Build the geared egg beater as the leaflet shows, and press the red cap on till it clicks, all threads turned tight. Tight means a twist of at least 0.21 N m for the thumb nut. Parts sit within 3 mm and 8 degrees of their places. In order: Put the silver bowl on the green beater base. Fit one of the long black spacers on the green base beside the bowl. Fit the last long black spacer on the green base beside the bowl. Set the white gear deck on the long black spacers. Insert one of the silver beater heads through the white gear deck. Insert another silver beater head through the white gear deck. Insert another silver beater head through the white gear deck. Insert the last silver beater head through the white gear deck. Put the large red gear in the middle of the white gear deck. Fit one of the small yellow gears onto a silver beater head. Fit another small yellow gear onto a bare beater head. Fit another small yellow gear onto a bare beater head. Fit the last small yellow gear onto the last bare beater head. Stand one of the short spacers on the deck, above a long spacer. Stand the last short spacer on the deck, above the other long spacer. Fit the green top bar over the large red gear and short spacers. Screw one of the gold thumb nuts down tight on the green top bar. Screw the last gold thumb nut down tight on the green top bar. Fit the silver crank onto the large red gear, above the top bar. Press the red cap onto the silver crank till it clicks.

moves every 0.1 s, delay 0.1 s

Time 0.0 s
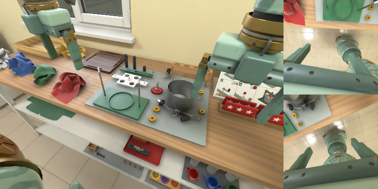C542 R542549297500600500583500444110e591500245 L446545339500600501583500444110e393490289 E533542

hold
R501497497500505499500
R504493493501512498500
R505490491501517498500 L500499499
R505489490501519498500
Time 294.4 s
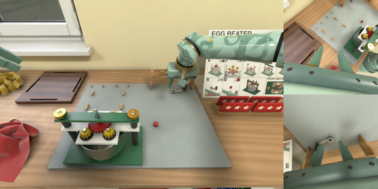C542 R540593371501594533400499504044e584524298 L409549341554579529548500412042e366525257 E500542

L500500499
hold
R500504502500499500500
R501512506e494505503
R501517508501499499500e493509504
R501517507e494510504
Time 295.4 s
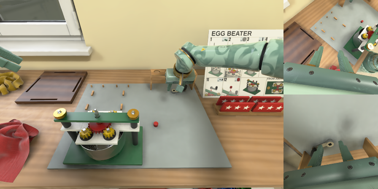C542 R540603375501594534400500502044e580530301 L409549341554579529548500412042e366525256 E500542

R500503502
hold
hold
R500499499500500500460
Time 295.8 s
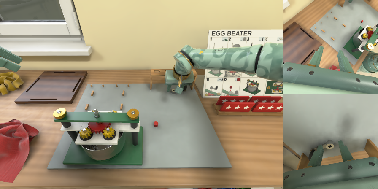C542 R540604375501594534400500502044e579531301 L409549341554579529548500412042e366525256 E500542

R500499499500500500460
R500500499500500500460
R500500499500500500490
R500500499500500501490
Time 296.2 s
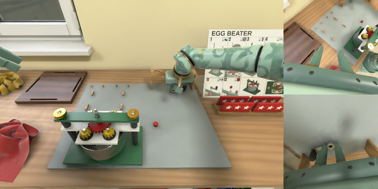C542 R540604375501594534400500502021e579531301 L409549341554579529548500412042e366525256 E500542

R500500499500500501490
hold
R500500500
hold
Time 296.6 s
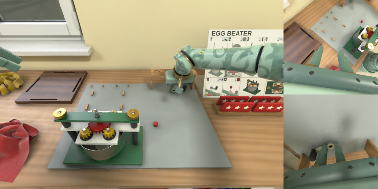C542 R540604375501594534400500502021e580531301 L409549341554579529548500412042e366525256 E500542

hold
R500500499500500500500
hold
hold
R500490497
